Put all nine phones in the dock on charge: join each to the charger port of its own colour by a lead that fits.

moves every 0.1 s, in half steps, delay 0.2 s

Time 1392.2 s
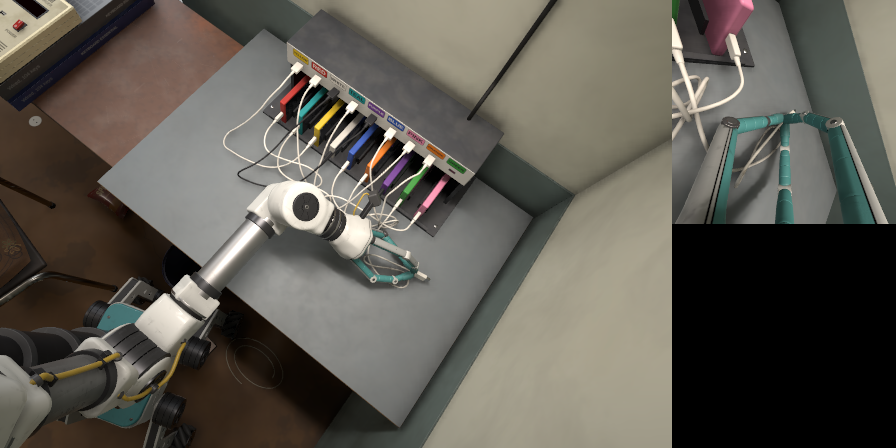C571 R556705296580555474500458409000t500494699i504502697m494505700e434674252

hold
hold
R498496499
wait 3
Rt500509497i494497498m512491495
R498496499t500511496i492496496m515490493
R498494501m515489493
Rt500508497i495497498m512491495
R498494501t500507497i497498499m510492495
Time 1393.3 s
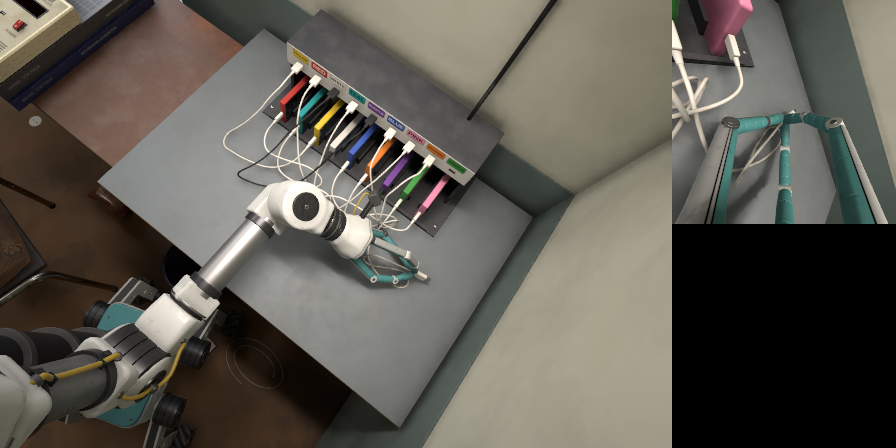C571 R556704296580555474500458409000t500495699i503502697m495505700e434674252

R498494499
Rt500507498
R498492499
R499492498
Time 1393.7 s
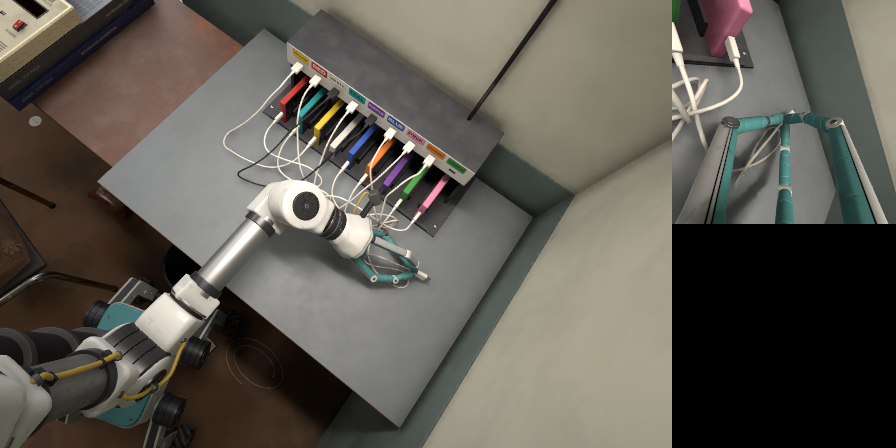C571 R556704296580555474500458409000t500494699i503501697m495505700e434674252

R499490498
hold
R498490499
hold
